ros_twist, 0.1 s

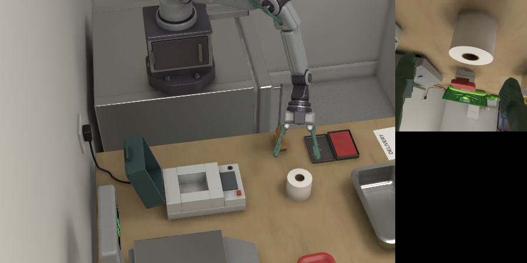R 454 281 889, 70 -18 -69, 25 97 -1, 100. Camera 1662 -97 2278, -69 6 -72, 13 99 -4

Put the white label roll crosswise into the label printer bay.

twist: {linear: {x: 0.022, y: 0.040, z: -0.088}, angular: {x: 0.00, y: 0.00, z: 0.00}}
gripper: {position: 0.097}
